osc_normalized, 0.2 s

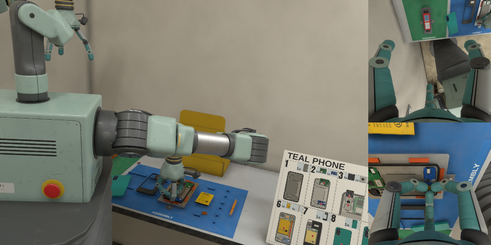R 331 -343 17, 0 0 -100, -59 81 0, 8, tips 0 -13 133, 10 6 133, -10 6 132. L 466 46 494, 0 0 -100, 0 -100 0, 142, tips 0 82 147, 71 -41 147, -71 -41 147. Base. Camera -669 -278 666, 94 -9 -33, -7 -100 7

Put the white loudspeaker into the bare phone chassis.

[0.000, 0.000, 0.000, 0.000, 0.000, 0.000, 0.83, 0.000, 0.000, 0.000, 0.000, 0.000, 0.000, 0.000, 0.000, 0.000, 0.000, 0.000, 0.000, 0.000, 0.000, 0.000, -1.00, 0.000, 0.000, 0.000, 0.000, 0.000, 0.000, 0.000, 0.000, 0.000, 0.000, 0.000, 0.000]
